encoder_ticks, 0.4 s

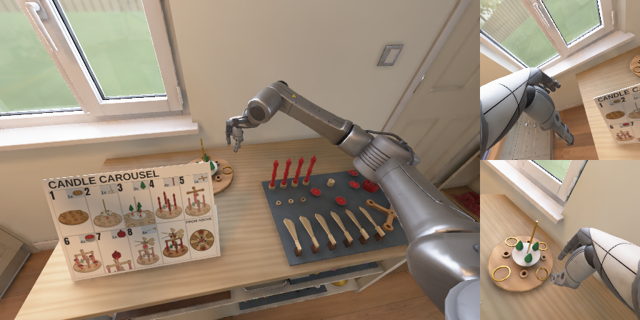R joints 62 43 -43 87 -119 68 -149, 705 -76 966, -1 15 -99, 94 33 4, 20, tips 14 25 134, 17 76 135, 7 47 80, -11 44 71. L joints 62 123 -37 130 100 -70 51, 455 482 1227, 0 -1 -100, -97 -26 0, 104, tips 9 10 133, 25 -112 135, 6 -113 135, -11 -113 131. Torso joints 682. Base. Camera 138 -12 1389, 74 -12 -66, -16 -99 0
2759,2540,1558,3036,690,2824,355,20,14,25,134,17,76,135,7,47,80,-11,44,71,2748,3452,1627,3523,3183,1249,2632,104,9,10,133,25,-112,135,6,-113,135,-11,-113,131,682,0,0,2048

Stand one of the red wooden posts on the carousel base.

2705,2684,1588,3177,729,2852,342,20,14,26,134,16,76,135,7,47,80,-11,44,71,2748,3452,1628,3522,3182,1249,2632,104,9,10,133,25,-112,135,6,-113,135,-11,-113,131,682,0,0,2048
